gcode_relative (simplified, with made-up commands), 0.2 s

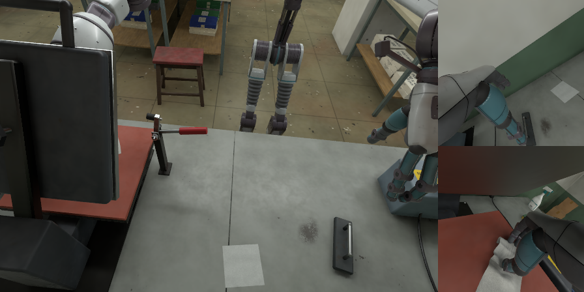R 777 -815 922, 2 -4 -100, 52 -85 5, 43, tips 22 24 152, 29 87 154, 6 87 154. L 858 88 1187, 0 0 -100, -100 0 0, 119, tips 22 14 152, 30 -130 154, 6 -130 154. Camera 1168 -259 1574, -63 -1 -78, -8 99 6

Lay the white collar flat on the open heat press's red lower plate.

T1 G91 G1 X0.8 Y-1.0 Z0.5 A0.3 B0.2 C0.0 S10.2
T1 M100 (thumb) 1.1 13.7 -3.1
T1 M100 (index) 0.0 -8.2 -2.2
T1 M100 (middle) 0.0 -4.8 -1.2
T2 G91 G1 X0.0 Y-0.2 Z0.0
